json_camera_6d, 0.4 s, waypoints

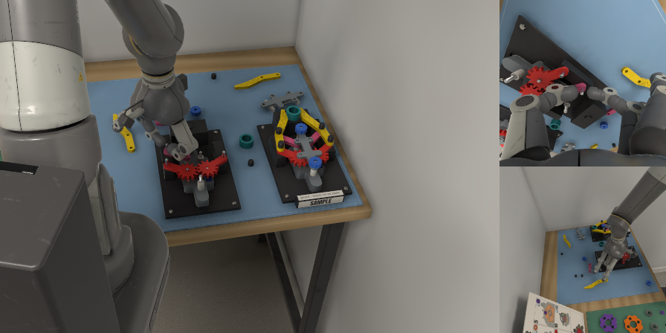R -171 -38 1158, -2 69 73, -76 -48 43, 14, tips 0 -20 158, 30 118 162, 0 17 160, -30 117 163. Base. Camera 1658, 5 -70 -71
{"arm": {"position": [-0.171, -0.038, 1.158], "rotation": [-0.650, 0.540, -0.535, -0.760, -0.484, 0.434], "gripper": 0.014, "thumb": [0.000, -0.020, 0.158], "index": [0.030, 0.118, 0.162], "middle": [0.000, 0.017, 0.160], "ring": [-0.030, 0.117, 0.163]}, "base": [0.000, 0.000, 0.000]}

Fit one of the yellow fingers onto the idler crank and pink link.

{"arm": {"position": [-0.175, -0.071, 1.131], "rotation": [-0.730, 0.478, -0.489, -0.683, -0.539, 0.493], "gripper": 0.026, "thumb": [0.000, -0.026, 0.158], "index": [0.030, 0.124, 0.158], "middle": [0.000, 0.023, 0.160], "ring": [-0.030, 0.122, 0.159]}, "base": [0.000, 0.000, 0.000]}
